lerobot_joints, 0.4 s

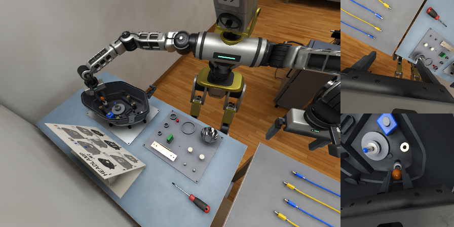R joints 55 88 -70 58 -83 77 -80, 305 -682 96, -1 0 -100, 75 -66 0, 24. L joints 124 44 -103 87 -66 103 -138, 459 240 366, 0 0 -100, 0 -100 0, 110. Torso joints 393. Base. Camera 763 -15 836, -52 -23 -82, -32 94 -7
{"right_j1.pos": 54.8, "right_j2.pos": 88.3, "right_j3.pos": -69.9, "right_j4.pos": 58.0, "right_j5.pos": -82.9, "right_j6.pos": 77.0, "right_j7.pos": -80.0, "right_grip.pos": 21, "left_j1.pos": 124.4, "left_j2.pos": 43.9, "left_j3.pos": -103.1, "left_j4.pos": 86.5, "left_j5.pos": -66.2, "left_j6.pos": 102.6, "left_j7.pos": -137.6, "left_grip.pos": 100, "t1.pos": 393.2, "forward.pos": 0.0, "left.pos": 0.0, "turn_left.pos": 0.0}

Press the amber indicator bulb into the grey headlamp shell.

{"right_j1.pos": 53.9, "right_j2.pos": 87.1, "right_j3.pos": -70.4, "right_j4.pos": 56.5, "right_j5.pos": -82.3, "right_j6.pos": 75.6, "right_j7.pos": -80.7, "right_grip.pos": 0, "left_j1.pos": 124.4, "left_j2.pos": 43.9, "left_j3.pos": -103.1, "left_j4.pos": 86.5, "left_j5.pos": -66.2, "left_j6.pos": 102.6, "left_j7.pos": -137.6, "left_grip.pos": 100, "t1.pos": 393.2, "forward.pos": 0.0, "left.pos": 0.0, "turn_left.pos": 0.0}
